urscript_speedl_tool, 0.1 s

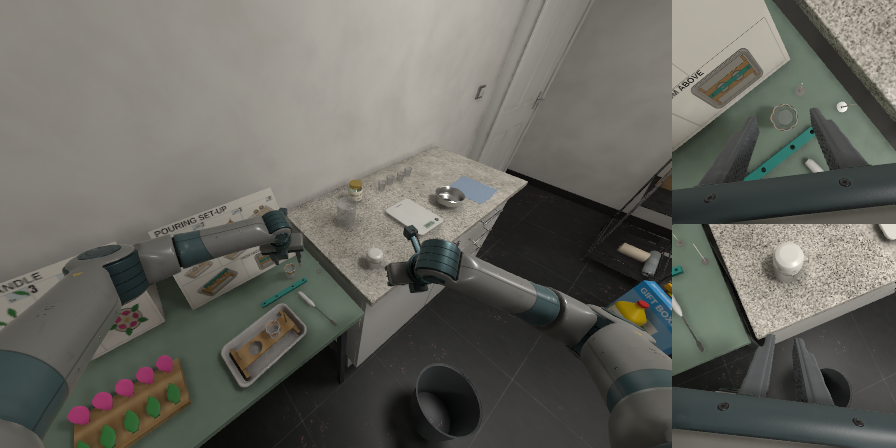R 177 588 416, -6 89 45, 99 1 12, 24. L -174 680 573, -4 94 34, 99 -1 14, 68. Base. Head -6 41. Camera 1637, 0 66 75, 100 0 0

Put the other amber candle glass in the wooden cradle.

speedl(in_tool([0.000, 0.000, 0.000, 0.00, 0.00, 0.00]), a=5) # right
rq_move(208) # right
speedl(in_tool([-0.029, -0.008, 0.147, 0.00, 0.00, 0.00]), a=5) # left
rq_move(120) # left
set_base([0.000, 0.000, 0.00])
set_head([0.00, 0.00])
